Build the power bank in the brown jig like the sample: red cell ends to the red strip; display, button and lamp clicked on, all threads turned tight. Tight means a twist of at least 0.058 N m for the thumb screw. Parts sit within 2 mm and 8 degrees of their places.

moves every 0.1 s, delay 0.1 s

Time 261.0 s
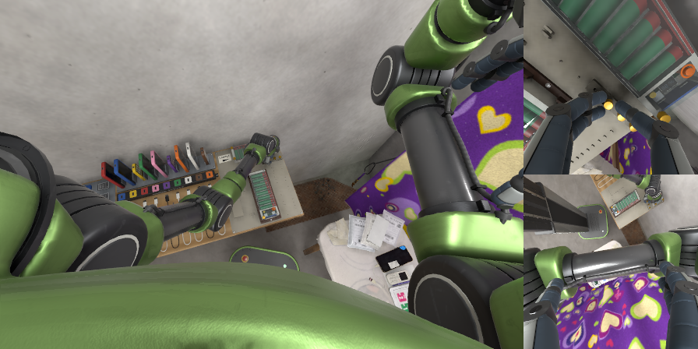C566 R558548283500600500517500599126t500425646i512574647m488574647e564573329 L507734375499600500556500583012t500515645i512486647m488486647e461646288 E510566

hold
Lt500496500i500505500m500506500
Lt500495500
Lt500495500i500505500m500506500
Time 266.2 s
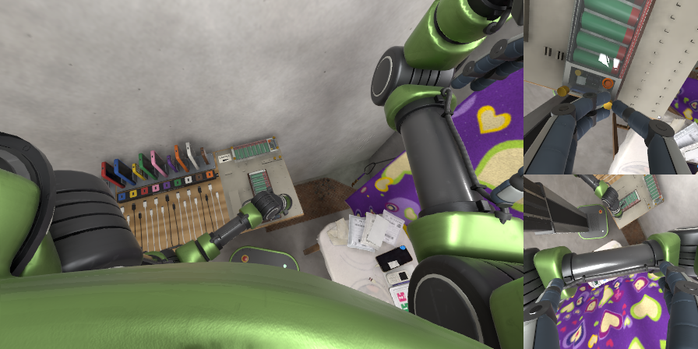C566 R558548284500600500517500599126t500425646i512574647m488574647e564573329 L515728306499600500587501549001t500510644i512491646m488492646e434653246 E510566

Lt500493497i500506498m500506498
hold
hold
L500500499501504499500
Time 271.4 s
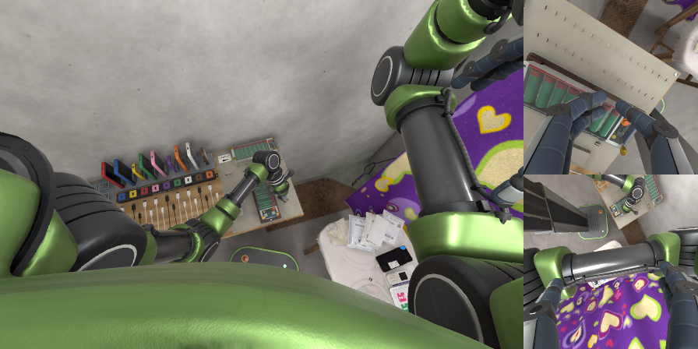C566 R558548284500600500517500599126t500425646i512574647m488574647e564573328 L514724330503600505578501437012t500515645i512486647m488486646e452653266 E510566

L498503563502433493500
L499503563502434492500
L499504563502434491500
L499504563502434491500
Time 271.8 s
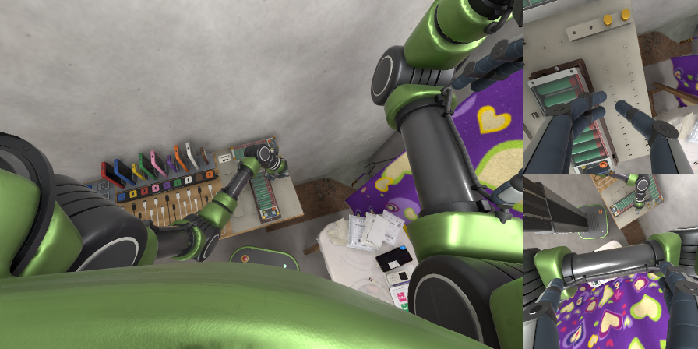C566 R558548284500600500517500599126t500425646i512574647m488574647e564573329 L514725355506599509598492520012t500515645i512486647m488486646e453652271 E510566

L499504560501437490500
L500504556501442490500
L500504545501454492500
L501504532502467494500
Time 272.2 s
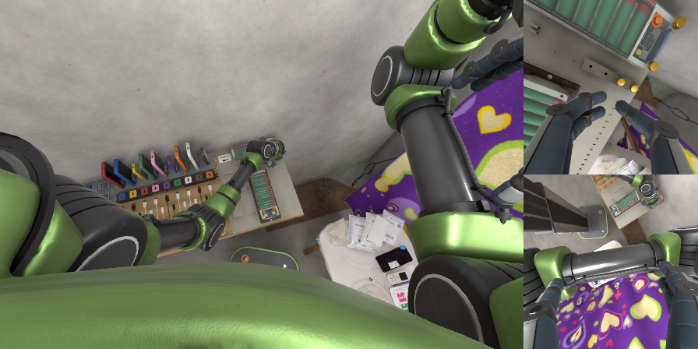C566 R558548283500600500517500599126t500425646i512574647m488574647e564573328 L513727373509599513565484574012t500515645i512486647m488486646e457650278 E510566

L501503517502481497500
L501502507
hold
hold
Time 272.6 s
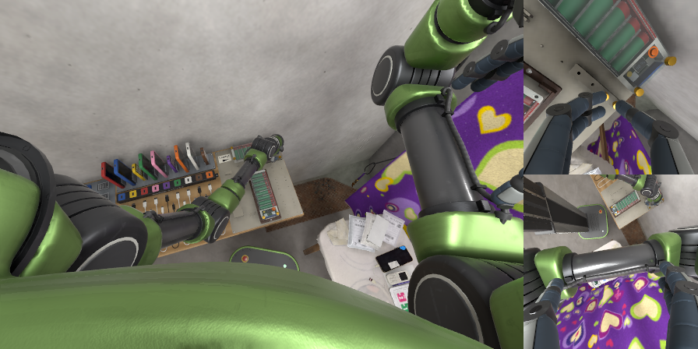C566 R558548283500600500517500599126t500425646i512574647m488574647e564573328 L513728377509598516556482581012t500515645i512486647m488486646e459649281 E510566

hold
hold
hold
hold
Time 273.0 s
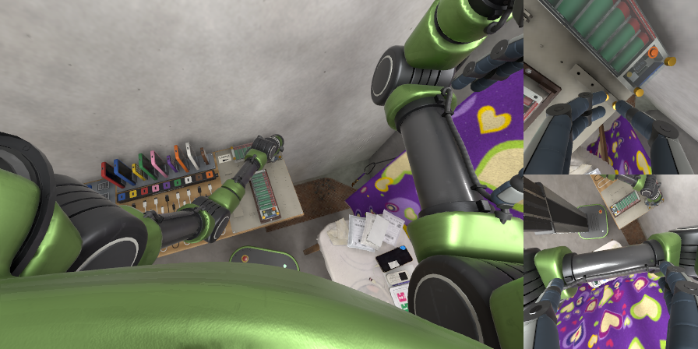C566 R558548283500600500517500599126t500425646i512574647m488574647e564573328 L514728377509598516556482581012t500515645i512486647m488486646e459649281 E510566

hold
hold
hold
hold
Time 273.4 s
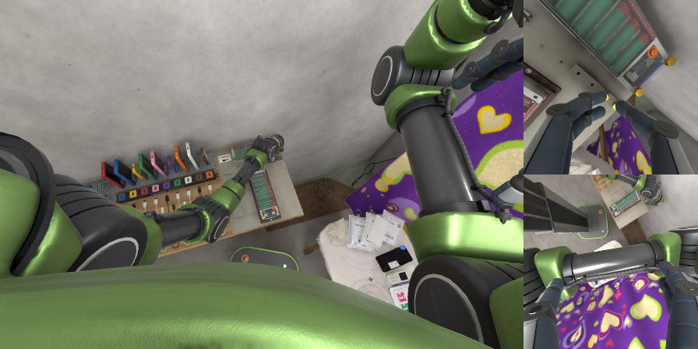C566 R558548283500600500517500599126t500425646i512574647m488574647e564573328 L514728377509598516556482581012t500515645i512486647m488486646e459649281 E510566

hold
hold
hold
hold
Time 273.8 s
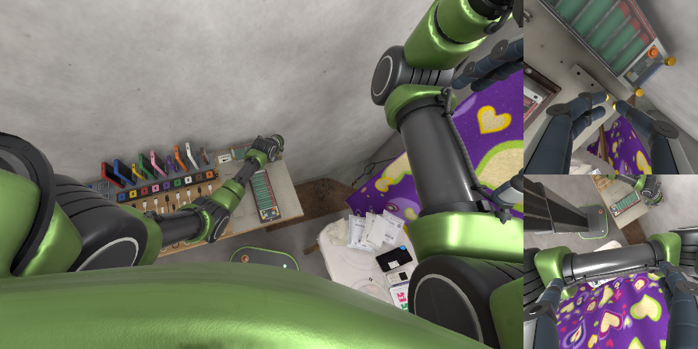C566 R558548283500600500517500599126t500425646i512574647m488574647e564573328 L514728377509598516556482581012t500515645i512486647m488486646e459649281 E510566

hold
hold
hold
hold
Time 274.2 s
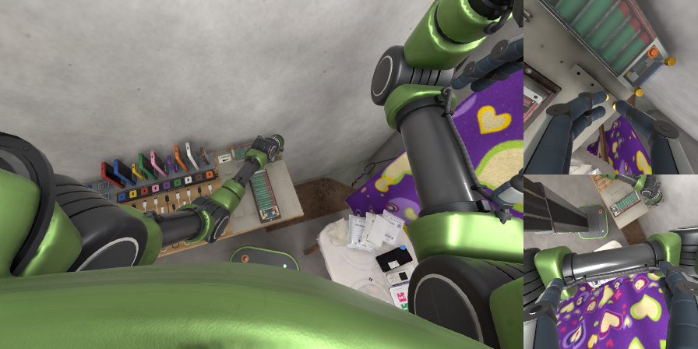C566 R558548283500600500517500599126t500425646i512574647m488574647e564573328 L514728377509598516556482581012t500515645i512486647m488486646e459649281 E510566

hold
hold
hold
hold
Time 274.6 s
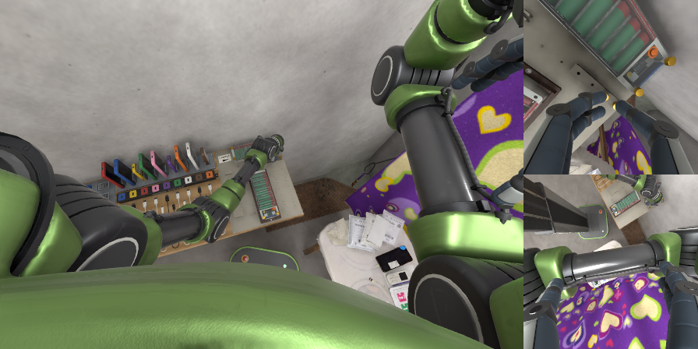C566 R558548283500600500517500599126t500425646i512574647m488574647e564573328 L514728377509598516556482581012t500515645i512486647m488486646e459649281 E510566

hold
hold
hold
hold
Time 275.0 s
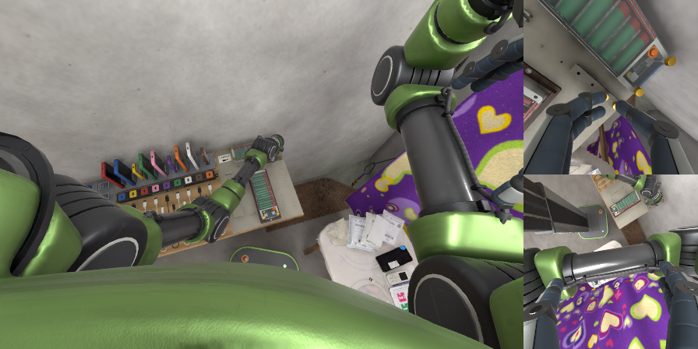C566 R558548283500600500517500599126t500425646i512574647m488574647e564573328 L514728377509598516556482581012t500515645i512486647m488486646e459649281 E510566

hold
hold
hold
L499504499495500502500
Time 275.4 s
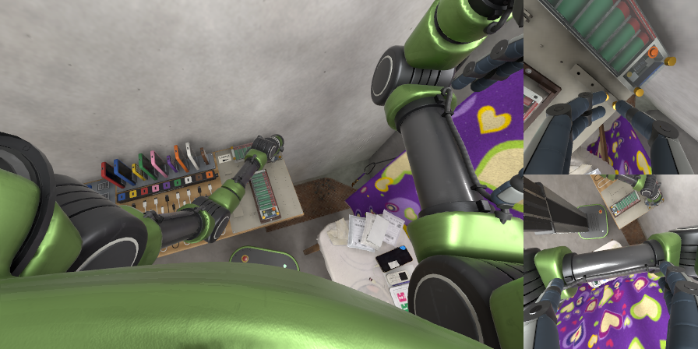C566 R558548283500600500517500599126t500425646i512574647m488574647e564573328 L514728377509598516556482581012t500515645i512486647m488486646e459649281 E510566

L499508500491500505500
L500513501487499507500
L500514501487499507500
L500512500
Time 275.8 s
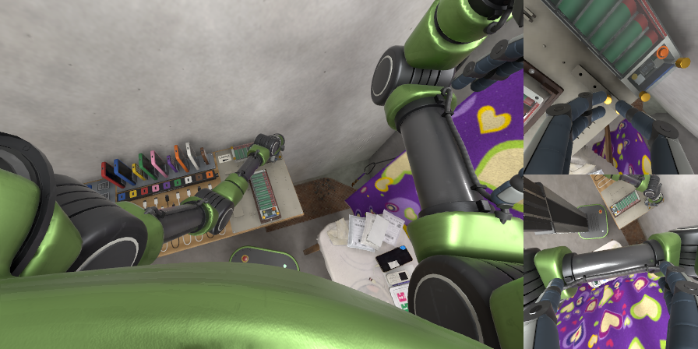C566 R558548283500600500517500599126t500425646i512574647m488574647e564573328 L513732377501600502556498583012t500515645i512486647m488486646e464645289 E510566

L500508499
L499505498499500501500
hold
hold
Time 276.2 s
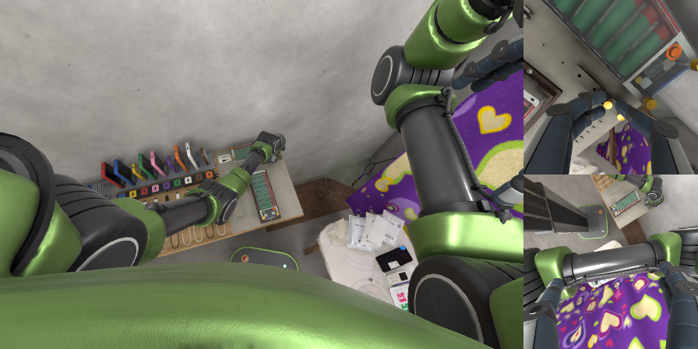C566 R558548283500600500517500599126t500425646i512574647m488574647e564573328 L513734377500600500556500583012t500515645i512486647m488486646e465644292 E510566

hold
hold
hold
Lt500496500i500505500m500505500
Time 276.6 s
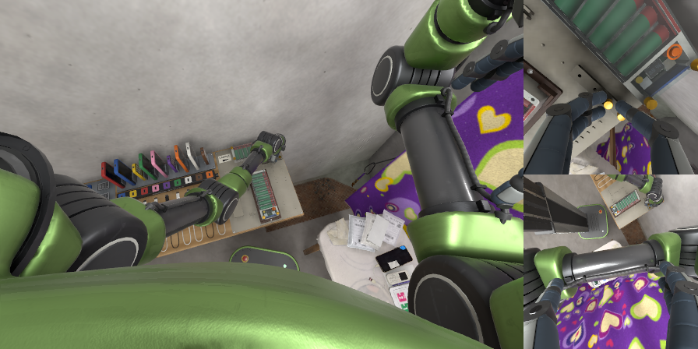C566 R558548283500600500517500599126t500425646i512574647m488574647e564573329 L513734377500600500556500583012t500515645i512486647m488486646e465644292 E510566

hold
Lt500495500
Lt500495500i500506499m500505500
Lt500501500i500506499m500505500
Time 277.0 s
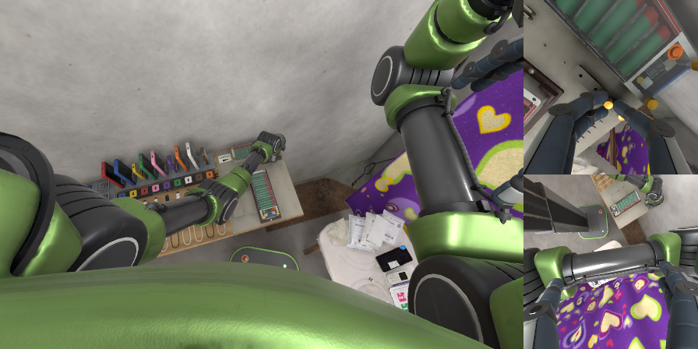C566 R558548284500600500517500599126t500425646i512574647m488574647e564573329 L513734377500600500556500583004t500511646i512489647m488490647e466644292 E510566

Lt500499500i500501500m500501500
Lt500496498i500502499m500503498
Lt500492497i500504498m500505497
Lt500490496i500506497m500507497
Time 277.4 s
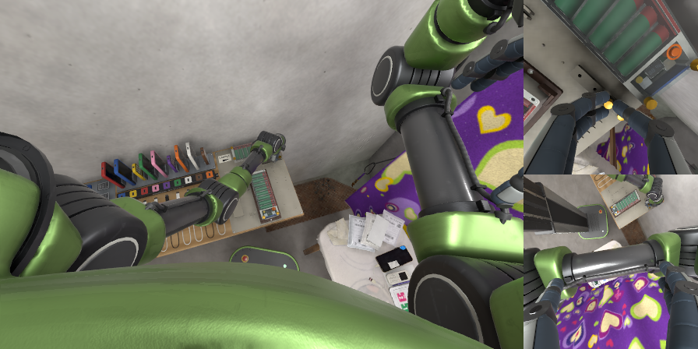C566 R558548284500600500517500599126t500425646i512574647m488574647e564573329 L513734377500600500556500583002t500510645i512490647m488491646e465644292 E510566

Li500507497
Lt500493497
hold
L499498499
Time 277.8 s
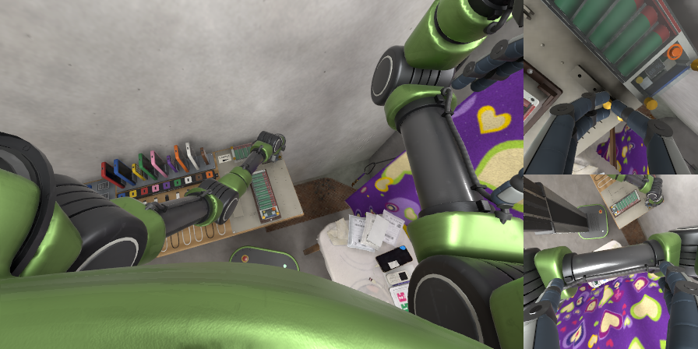C566 R558548283500600500517500599126t500425646i512574647m488574647e564573329 L513734377500600500556500583000t500509645i512490646m488492646e465644292 E510566

L499494499
L497489497
L490483491500499500500
L478480482500498499500
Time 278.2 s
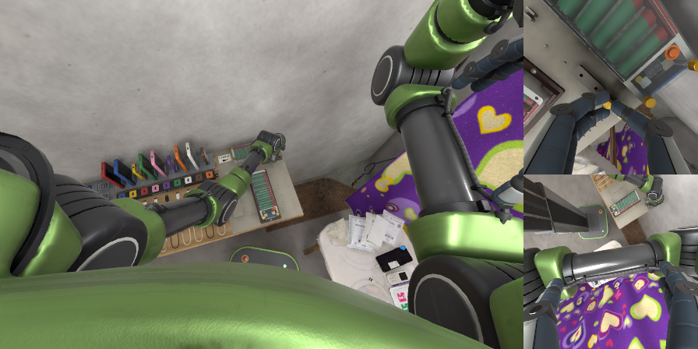C566 R558548283500600500517500599126t500425646i512574647m488574647e564573328 L511731375500600500555500583000t500509645i512490646m488492646e464645289 E510566

L460480468501496499500
L446482457502495499500
L438485450502494499500
L441489453501494500500
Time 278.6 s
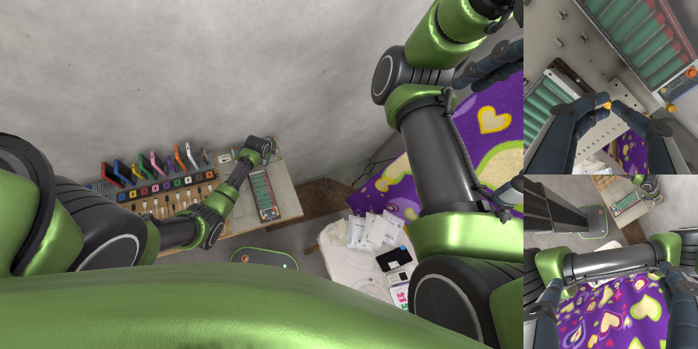C566 R558548283500600500517500599126t500425646i512574647m488574647e564573328 L497725364501600502551498586000t500508645i512490646m488492646e452652270 E510566

L454494464501495500500
L471498477
L486501488
hold
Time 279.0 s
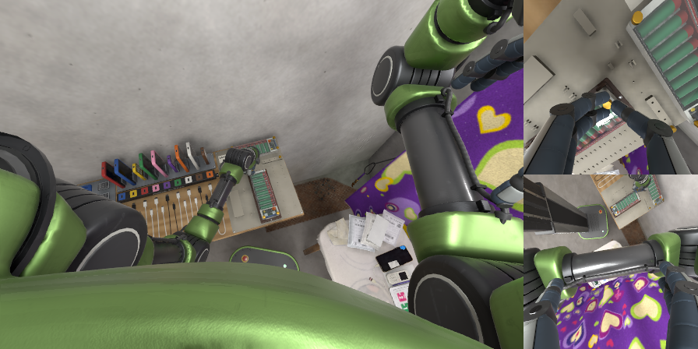C566 R558548284500600500517500599126t500425646i512574647m488574647e564573329 L485724355501600503547497588000t500508645i512490646m488492646e446654258 E510566

hold
hold
hold
hold
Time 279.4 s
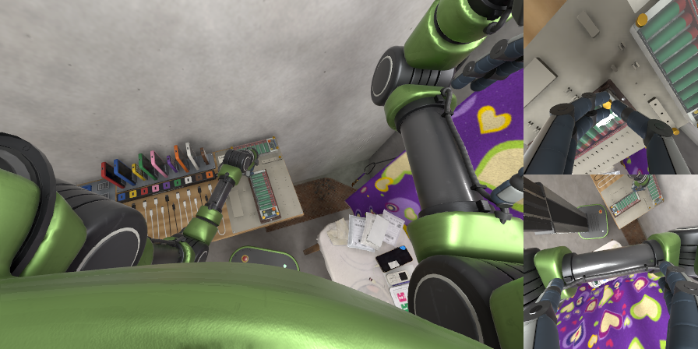C566 R558548284500600500517500599126t500425646i512574647m488574647e564573328 L485724354501600503547497588000t500508645i512490646m488492646e446654257 E510566

hold
hold
L500499500
hold
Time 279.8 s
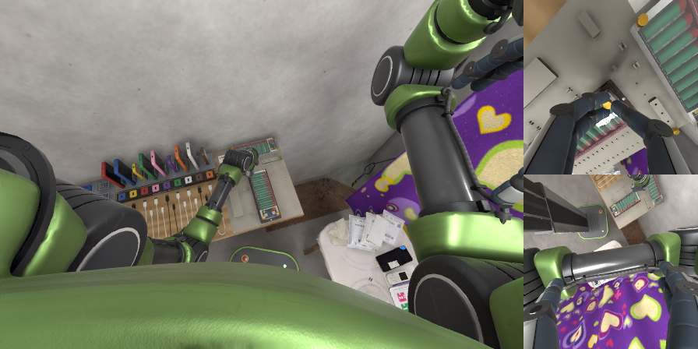C566 R558548284500600500517500599126t500425646i512574647m488574647e564573329 L485724354501600503547497588000t500508645i512490646m488492646e446654257 E510566

hold
hold
hold
hold
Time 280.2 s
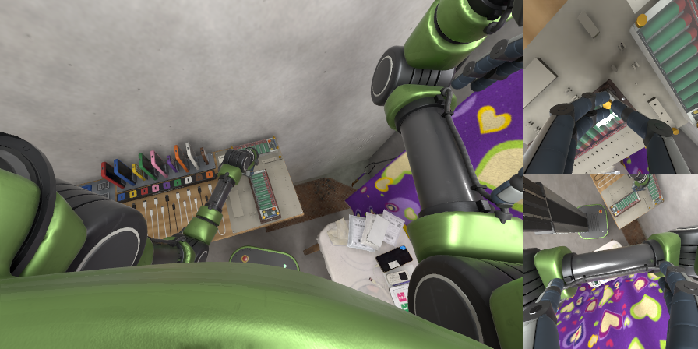C566 R558548284500600500517500599126t500425646i512574647m488574647e564573329 L485724354501600503547497588000t500508645i512490646m488492646e446654257 E510566

hold
hold
hold
hold
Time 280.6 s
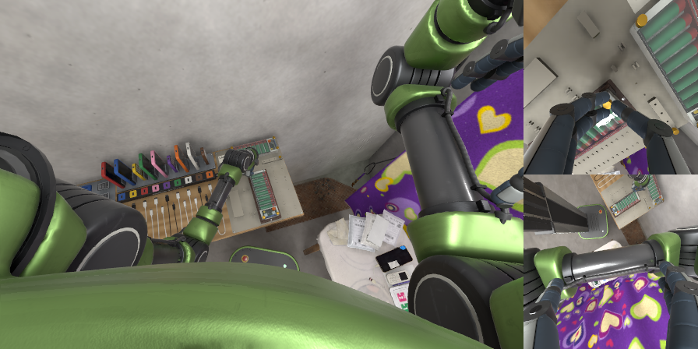C566 R558548284500600500517500599126t500425646i512574647m488574647e564573329 L485724354501600503547497588000t500508645i512490646m488492646e446654257 E510566

hold
hold
hold
hold
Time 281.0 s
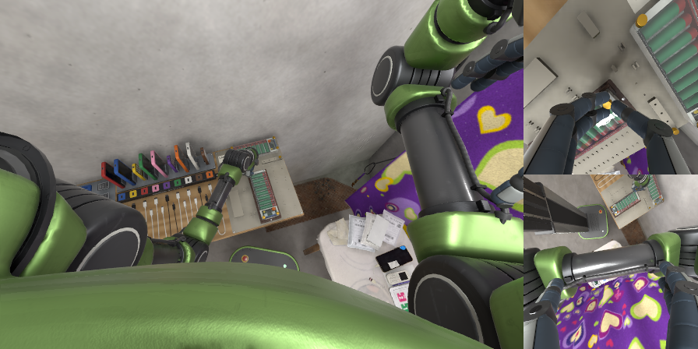C566 R558548284500600500517500599126t500425646i512574647m488574647e564573329 L485724354501600503547497588000t500508645i512490646m488492646e446654257 E510566

hold
L499501499
L499502498
L498503498
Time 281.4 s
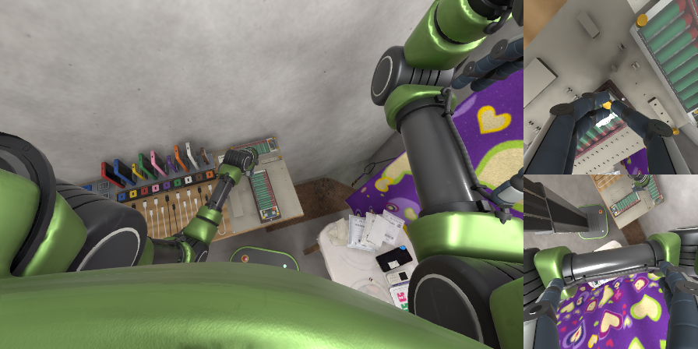C566 R558548284500600500517500599126t500425646i512574647m488574647e564573329 L484725354501600503547497588000t500508645i512490646m488492646e446654257 E510566

L499504499
L499504499
L500504499
L500503499
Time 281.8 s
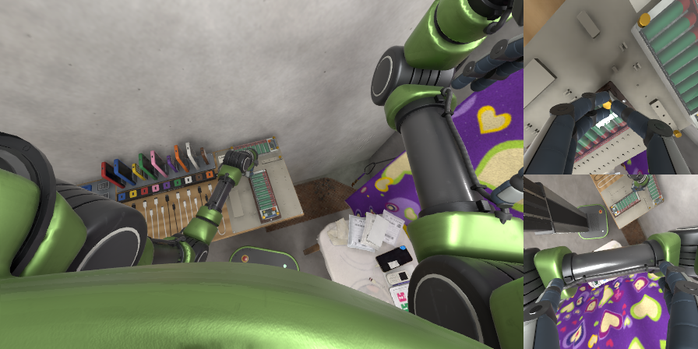C566 R558548284500600500517500599126t500425646i512574647m488574647e564573329 L484726354501600503547497588000t500508645i512490646m488492646e446654257 E510566

L500503499
hold
L500501499
hold
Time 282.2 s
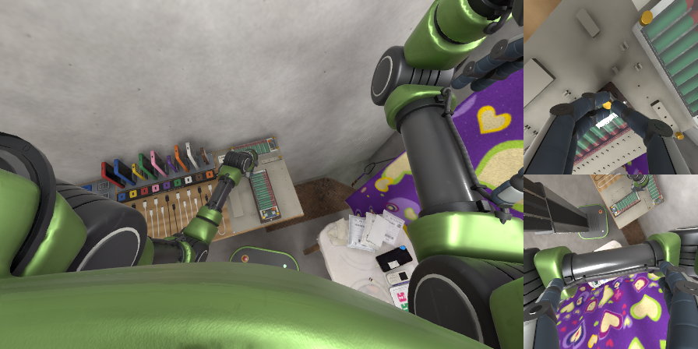C566 R558548284500600500517500599126t500425646i512574647m488574647e564573329 L484727354501600503547497588000t500508645i512490646m488492646e446654257 E510566

L501500500
L501500500
L501500500
L501500499
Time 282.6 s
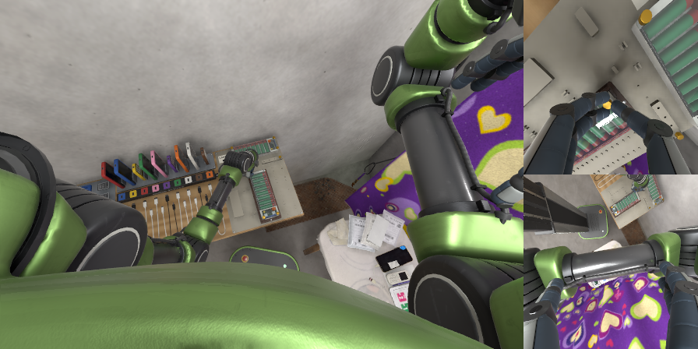C566 R558548284500600500517500599126t500425646i512574647m488574647e564573329 L485727354501600503547497588000t500509645i512490646m488493646e446654258 E510566

L501501499
hold
L499501499
L499501498
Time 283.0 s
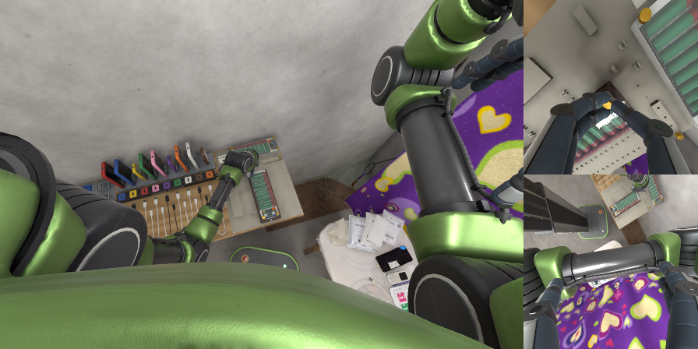C566 R558548284500600500517500599126t500425646i512574647m488574647e564573329 L485728354501600503547497588000t500509645i512491646m488493646e446654258 E510566

hold
L500501498
hold
hold
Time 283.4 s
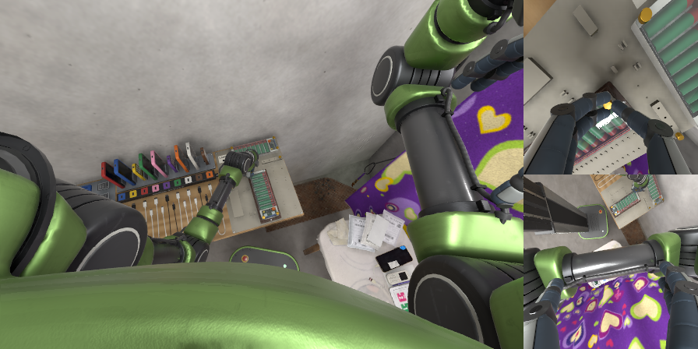C566 R558548284500600500517500599126t500425646i512574647m488574647e564573329 L485728354501600503547497588000t500509645i512492646m488493646e446654258 E510566

hold
hold
hold
hold
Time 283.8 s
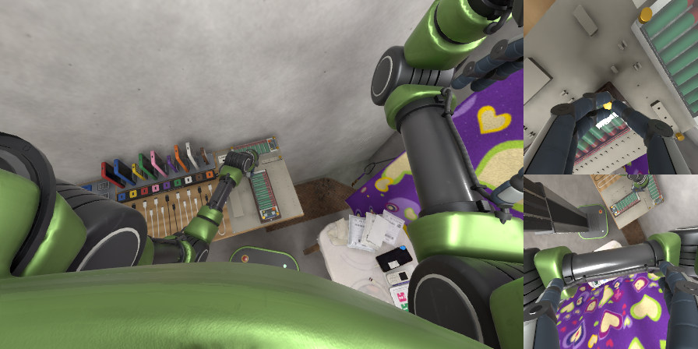C566 R558548284500600500517500599126t500425646i512574647m488574647e564573329 L485728354501600503547497588000t500509645i512492646m488493646e446654258 E510566

hold
hold
hold
hold
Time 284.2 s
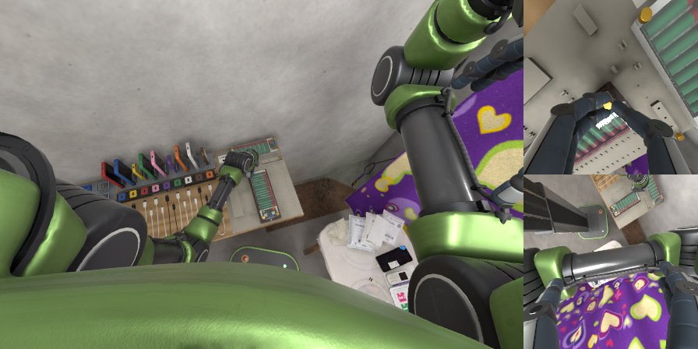C566 R558548284500600500517500599126t500425646i512574647m488574647e564573329 L485728354501600503547497588000t500509645i512492646m488493646e446654258 E510566

hold
L501500499498506500500
L502500500497514501500
L503500500498525500500
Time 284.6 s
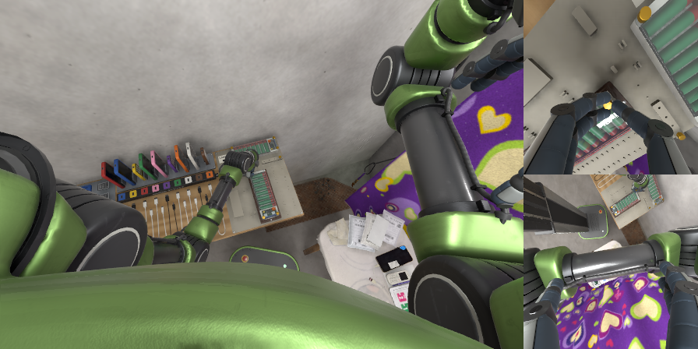C566 R558548284500600500517500599126t500425646i512574647m488574647e564573329 L485728354501600501552499585000t500509645i512491646m488493646e447654259 E510566

L503499499500534500500
L503499498501545499500
L503499497501555499500
L502499497500561499500
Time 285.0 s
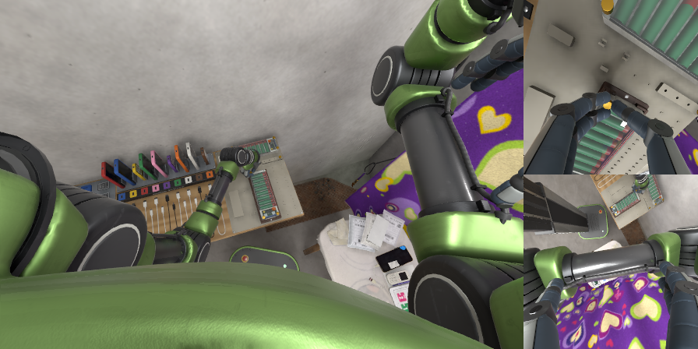C566 R558548284500600500517500599126t500425646i512574647m488574647e564573329 L486728354500600500586500552000t500509645i512491646m488493646e447654263 E510566

L502499496500564499500
L501499495500565499500
L500499495500565499500
L499500495499565500500
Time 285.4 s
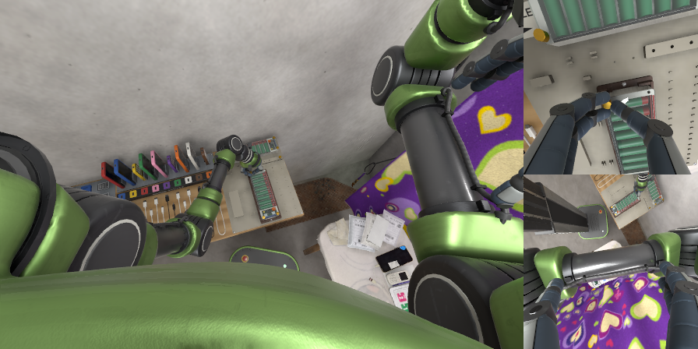C566 R558548283500600500517500599126t500425646i512574647m488574647e564573328 L486728353501600500598499479000t500508644i512490646m488493646e449652274 E510566

L499500495499565501500
L498500496499561501500
L498500497500556501500
L498500498500546501500
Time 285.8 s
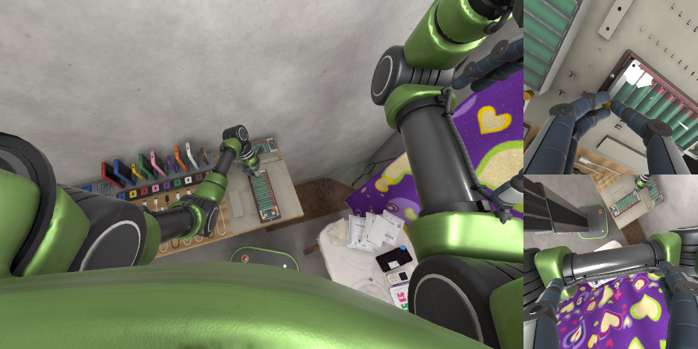C566 R558548283500600500517500599126t500425646i512574647m488574647e564573328 L485728352500600500559500420000t500508644i512490646m488493646e453648285 E510566

L498500498500536501500
L499500499500522500500
L499500499500511500500
hold
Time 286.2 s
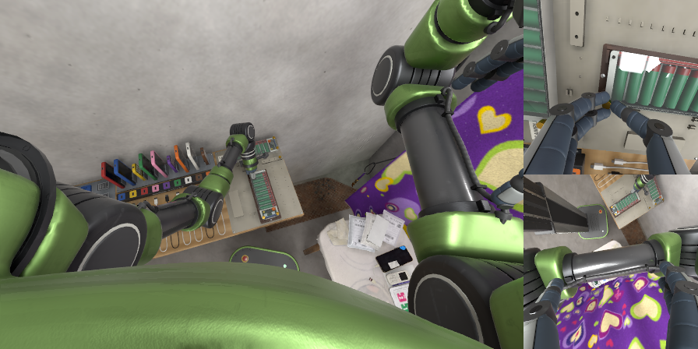C566 R558548283500600500517500599126t500425646i512574647m488574647e564573328 L485728352500600500530500405000t500508644i512490646m488493646e455647289 E510566

hold
hold
hold
Lt500495498i500506498m500503498
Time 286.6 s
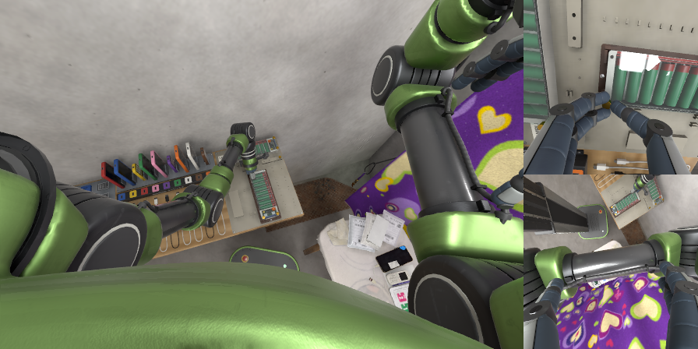C566 R558548283500600500517500599126t500425646i512574647m488574647e564573328 L485728352500600500529500404000t500508644i512490646m488493646e455647289 E510566

Lt500500499i500502499m500499499
Lt500505501i500498501m500495501
Lt500507501i500496500m500494501
Lt500506501m500494501
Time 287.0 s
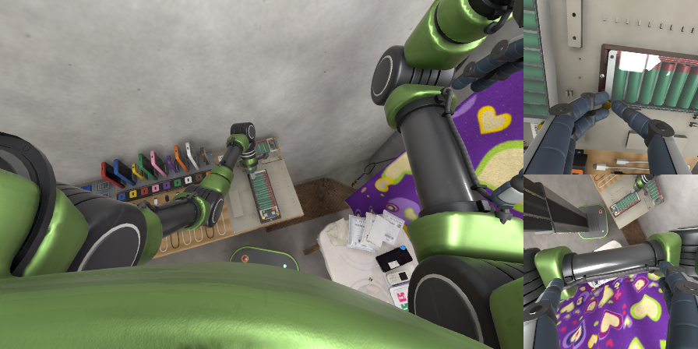C566 R558548283500600500517500599126t500425646i512574647m488574647e564573328 L485728352500600500529500404006t500512645i512488646m488490646e455647289 E510566

Li500497500m500493501
L499497499503500499500i500497501
L499491499507499498500
L504486502506492498500i500499501m500501500
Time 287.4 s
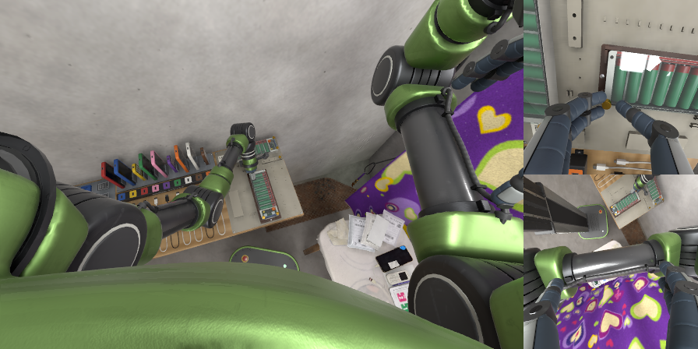C566 R558548283500600500517500599126t500425646i512574647m488574647e564573328 L484727352501600504530503405014t500515645i512485647m488484647e455648287 E510566

L512484508500480500500i500501500
L523488517495464501500
L533495524494448501500m500501500
L540501529497436500500
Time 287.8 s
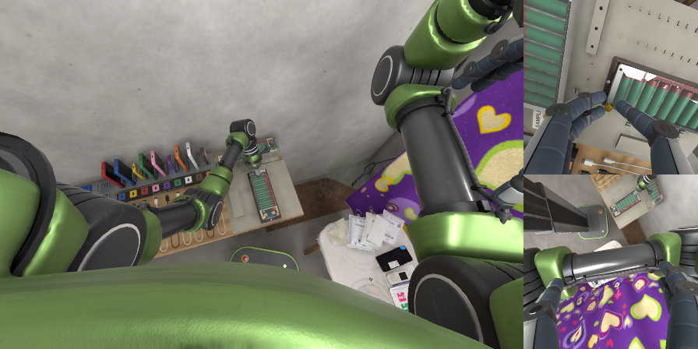C566 R558548284500600500517500599126t500425646i512574647m488574647e564573329 L493723358499600500568501427013t500515645i512486647m488486647e456646290 E510566

L543503530499431499500
L544504530500429499500
L544504529501429499500
L543504530501429499500
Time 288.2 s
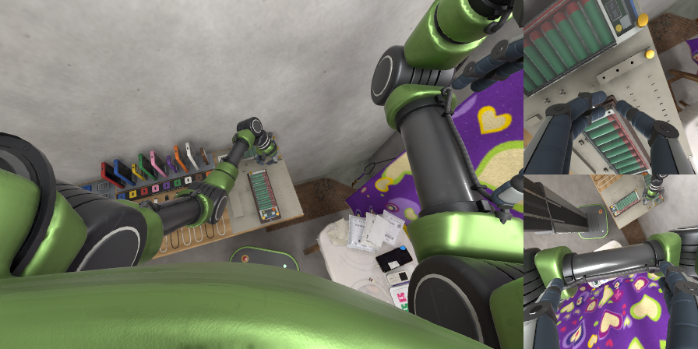C566 R558548283500600500517500599126t500425646i512574647m488574647e564573328 L505725367498600498599502490013t500515645i512486647m488486647e459645292 E510566

L542505529502431499500
L537505526502441499500
L529506519503457499500
L518505512503474499500
